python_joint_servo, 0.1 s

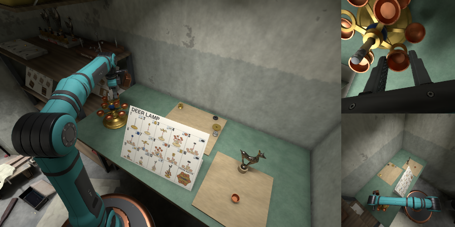R joints -14 2 96 0 81 75, 664 150 190, 0 0 -100, 87 49 0, 35. Camera -76 -372 805, 72 16 -67, 24 -97 2
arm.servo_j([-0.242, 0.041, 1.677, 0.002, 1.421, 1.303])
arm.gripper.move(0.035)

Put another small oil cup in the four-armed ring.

arm.servo_j([-0.242, 0.041, 1.680, 0.002, 1.417, 1.303])
arm.gripper.move(0.024)
